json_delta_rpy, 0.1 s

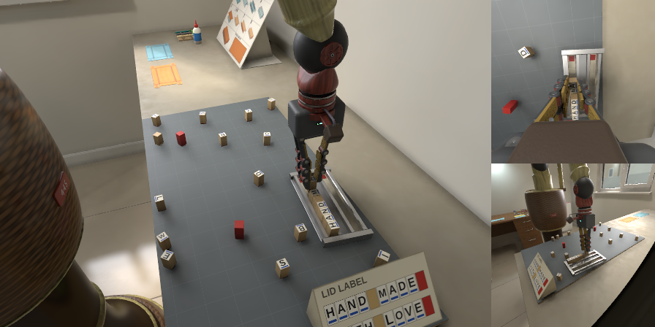R 667 30 82, 8 0 -100, 100 2 8, 17. Camera 443 -407 522, 14 75 -65, 98 -20 -2

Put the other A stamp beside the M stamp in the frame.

{"arm": {"position": {"x": 0.1, "y": 0.3, "z": -4.1}, "grip": 0.10}}
